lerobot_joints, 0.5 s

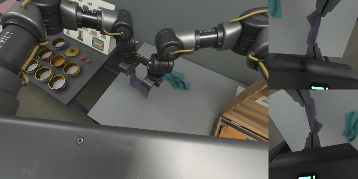R joints 84 10 -104 109 -70 -17 129, 433 -34 195, 8 14 -99, 84 -54 0, 4. L joints 87 11 -108 92 -65 3 48, 486 50 195, -9 -13 -99, -84 54 0, 4. Torso joints 935. Base. Head 6 63. Camera 113 6 770, 45 5 -89, 10 -100 0
{"right_j1.pos": 83.7, "right_j2.pos": 10.1, "right_j3.pos": -104.0, "right_j4.pos": 109.2, "right_j5.pos": -70.4, "right_j6.pos": -16.6, "right_j7.pos": 129.4, "right_grip.pos": 3, "left_j1.pos": 87.4, "left_j2.pos": 10.6, "left_j3.pos": -108.1, "left_j4.pos": 91.9, "left_j5.pos": -64.8, "left_j6.pos": 2.9, "left_j7.pos": 48.4, "left_grip.pos": 4, "t1.pos": 934.6, "forward.pos": 0.0, "left.pos": 0.0, "turn_left.pos": 0.0, "pan.pos": 5.7, "tilt.pos": 62.9}

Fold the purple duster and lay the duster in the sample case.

{"right_j1.pos": 83.7, "right_j2.pos": 10.1, "right_j3.pos": -104.0, "right_j4.pos": 109.2, "right_j5.pos": -70.4, "right_j6.pos": -16.6, "right_j7.pos": 129.5, "right_grip.pos": 0, "left_j1.pos": 87.4, "left_j2.pos": 10.5, "left_j3.pos": -108.1, "left_j4.pos": 91.9, "left_j5.pos": -64.8, "left_j6.pos": 2.9, "left_j7.pos": 48.3, "left_grip.pos": 0, "t1.pos": 934.6, "forward.pos": 0.0, "left.pos": 0.0, "turn_left.pos": 0.0, "pan.pos": 5.6, "tilt.pos": 62.9}
